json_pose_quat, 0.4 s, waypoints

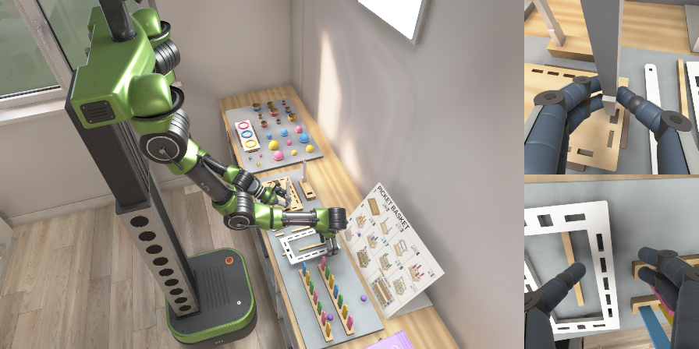R 554 -280 843, 1 -14 -99, 5 -99 14, 55, tips 0 -37 146, 12 36 147, -12 36 147. L 475 -11 872, 78 16 -60, 13 -99 -9, 5, tips 0 11 144, 12 -11 147, -12 -11 147. Base. Camera 178 -983 2070, 13 69 -71, 96 -26 -7
{"right": {"position": [0.554, -0.280, 0.843], "rotation": [0.070, 0.997, 0.026, 0.001], "gripper": 0.055, "thumb": [0.000, -0.037, 0.146], "index": [0.012, 0.036, 0.147], "middle": [-0.012, 0.036, 0.147]}, "left": {"position": [0.475, -0.011, 0.872], "rotation": [0.070, -0.894, -0.038, -0.442], "gripper": 0.005, "thumb": [0.000, 0.011, 0.144], "index": [0.012, -0.011, 0.147], "middle": [-0.012, -0.011, 0.147]}, "base": [0.000, 0.000, 0.000]}

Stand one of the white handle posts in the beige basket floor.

{"right": {"position": [0.554, -0.280, 0.842], "gripper": 0.056}, "left": {"position": [0.468, -0.014, 0.856], "rotation": [0.064, -0.898, -0.031, -0.435], "gripper": 0.000, "thumb": [0.000, -0.016, 0.128], "index": [0.012, 0.014, 0.134], "middle": [-0.012, 0.014, 0.134]}, "base": [-0.001, 0.000, 0.000]}
